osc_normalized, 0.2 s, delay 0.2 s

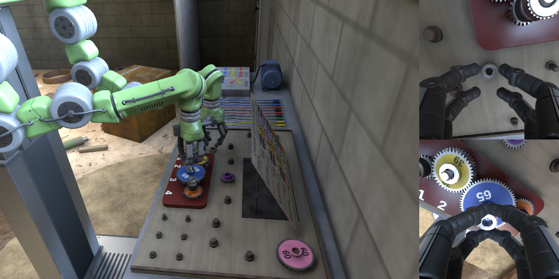R 489 -29 112, -6 -4 -100, 56 -83 0, 0, tips 20 -4 145, 18 5 146, -18 2 145, -18 -4 145. L 539 173 61, 0 0 -100, -98 18 0, 23, tips 18 20 147, 18 -19 146, -18 -19 147, -18 19 147. Base. Camera 653 -767 656, -11 84 -53, 99 11 -4

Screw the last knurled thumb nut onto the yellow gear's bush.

[-0.004, 0.000, -0.030, 0.000, 0.000, 0.000, 1.00, 0.000, 0.000, 0.000, 0.000, 0.000, 0.000, 0.000, 0.000, 0.000, 0.000, 0.000, 0.000, -0.002, -0.001, 0.001, 0.000, 0.000, 0.000, 0.63, 0.000, 0.000, 0.000, 0.000, 0.000, 0.000, 0.000, 0.000, 0.000, 0.000, 0.000, 0.000, 0.000, 0.000, 0.000]
